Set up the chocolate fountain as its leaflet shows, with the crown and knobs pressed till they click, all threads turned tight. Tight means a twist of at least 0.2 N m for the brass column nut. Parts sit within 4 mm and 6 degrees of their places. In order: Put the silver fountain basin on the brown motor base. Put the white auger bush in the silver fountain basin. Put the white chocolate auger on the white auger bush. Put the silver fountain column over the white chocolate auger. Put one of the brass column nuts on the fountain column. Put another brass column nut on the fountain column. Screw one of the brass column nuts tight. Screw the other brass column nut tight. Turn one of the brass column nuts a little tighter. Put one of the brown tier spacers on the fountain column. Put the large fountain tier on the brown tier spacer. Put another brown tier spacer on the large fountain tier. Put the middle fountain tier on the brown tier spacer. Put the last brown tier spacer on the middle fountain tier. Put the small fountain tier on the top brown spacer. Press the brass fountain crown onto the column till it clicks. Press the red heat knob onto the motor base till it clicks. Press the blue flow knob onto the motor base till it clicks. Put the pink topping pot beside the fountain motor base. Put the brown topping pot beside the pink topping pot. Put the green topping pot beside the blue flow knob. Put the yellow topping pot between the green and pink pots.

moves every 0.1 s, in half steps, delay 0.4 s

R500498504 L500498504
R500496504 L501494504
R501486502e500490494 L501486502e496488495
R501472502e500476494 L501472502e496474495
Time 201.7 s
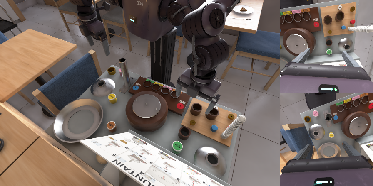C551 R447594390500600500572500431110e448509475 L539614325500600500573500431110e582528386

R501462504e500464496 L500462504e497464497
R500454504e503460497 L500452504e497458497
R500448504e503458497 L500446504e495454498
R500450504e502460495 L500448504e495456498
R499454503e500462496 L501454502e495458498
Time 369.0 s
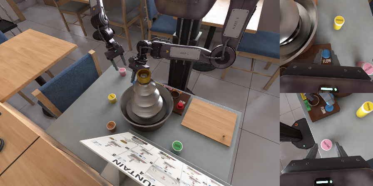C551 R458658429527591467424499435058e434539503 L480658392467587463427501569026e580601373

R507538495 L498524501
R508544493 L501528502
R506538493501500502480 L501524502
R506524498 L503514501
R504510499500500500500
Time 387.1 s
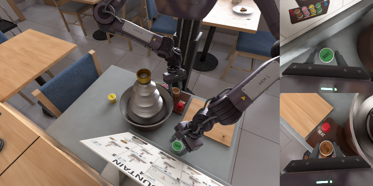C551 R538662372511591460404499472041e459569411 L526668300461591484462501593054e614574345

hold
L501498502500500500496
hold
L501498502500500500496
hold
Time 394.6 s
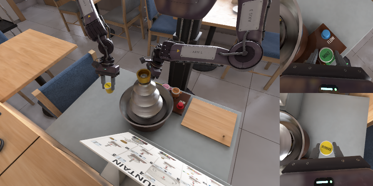C551 R447639372488590459404500529042e425548463 L497662398459591492482501598054e584584350

R581468500500468500500 L590458471499500503500
R595500503500468500500 L581462453498500507500
R609518513500466500500 L571464427499500509500
R617524523500468500500 L566466407500500511500
R618522537500478500500e510512441 L568468400498500511500
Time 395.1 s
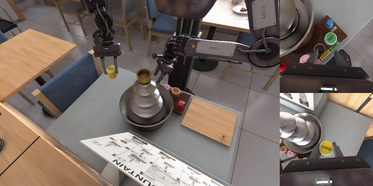C551 R462614372501590457400499496042e424538464 L517653395458590492482501598054e601576343

R614520548500488500500 L575468402496500512500
R604530551500494500500 L586470411498500511500
R593544551 L598474424498500511500
R571562542 L608476441499500509500
R548578531499500498500 L611480455500500504500
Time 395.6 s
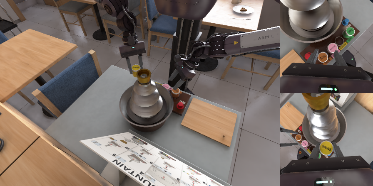C551 R493620379511591459404499473042e426542449 L536644371449585491482500598054e636553346

R528590519 L593484468
R516592513e511546507 L566488478
R505582507 L534494489
R501562502
R498534501
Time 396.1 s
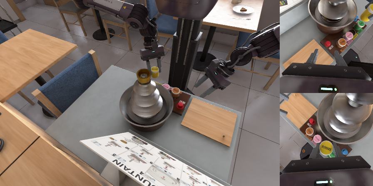C551 R511639388511591459404499472042e432557439 L563637354443582490482500598054e662535373

L501500502
hold
hold
hold
hold
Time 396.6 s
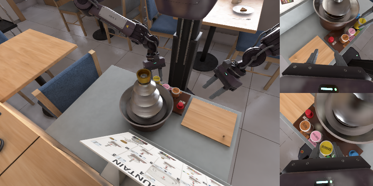C551 R512653388512590459404500472042e433562440 L567637352443582490482499598054e664533377

R497500503 L497500503
L495500504
hold
hold
hold
R499514503
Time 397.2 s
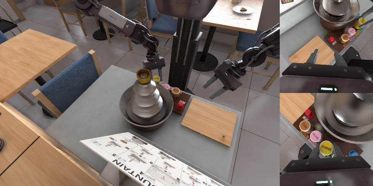C551 R512653388512590459404500472042e433562440 L567637352443582490482499598054e664533377

R499528503
R501532502
R500528500
R499524503
R499522503
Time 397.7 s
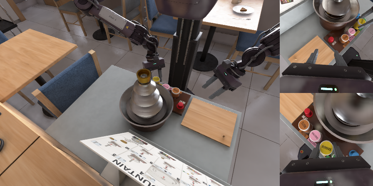C551 R512656389512590459404499472042e434563440 L567637353443582490482499598054e663533377

hold
hold
R499502503
hold
R499502503500500500513
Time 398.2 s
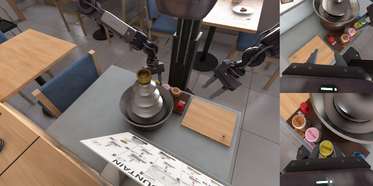C551 R512662388512590459404500472042e435566439 L567637353443582490482499598054e663533377

R499500503
R499498503
hold
L500498504498500501500
hold
R499496503
R497478510
R492458518
R483440528
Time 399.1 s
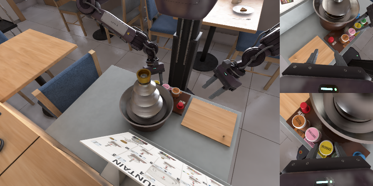C551 R512662388512590459404500472055e435566439 L567637353443582490482500598054e663533377

R471432532 L499498503
R454448532
R436474530
R418506526498500501500
R404524523495500498500e487474620
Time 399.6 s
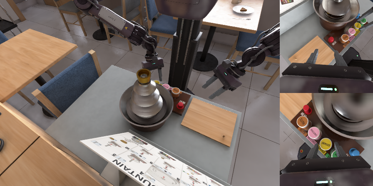C551 R509652393512590459404500472055e430559447 L567637353443582490482500598054e663533377

R396514530490500495500e500470645
R398488542483500495500e519460655
R409462553482500496500e536446655
R421444557484500497500
R441446547489500498500
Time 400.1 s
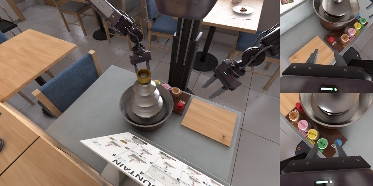C551 R489650400513589457404500472055e426549477 L567637353443582490482500598054e663533377

R459460534
R478480517
R493494505
hold
hold
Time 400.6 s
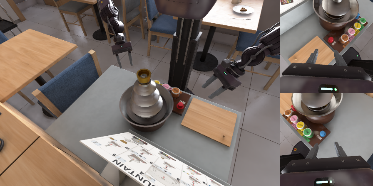C551 R468639413516582445404499472055e439536511 L567637353443582490482500598054e663533376

hold
hold
R501500504
hold
hold
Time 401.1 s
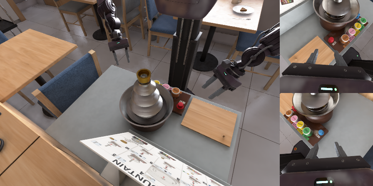C551 R466637414516582445404499472055e440535512 L567637353443582490482500598054e663533376

hold
hold
hold
hold
hold
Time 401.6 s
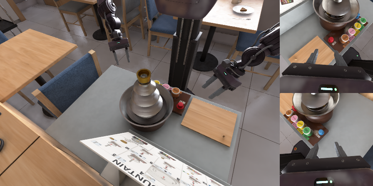C551 R466637415516582445404499472055e440535512 L567637353443582490482500598054e663533376

hold
hold
hold
hold
hold
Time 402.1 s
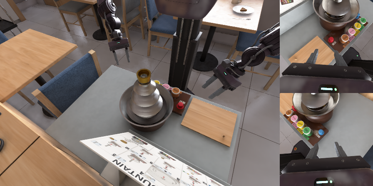C551 R466637415516582445404499472055e440535512 L567637353443582490482500598054e663533376

done
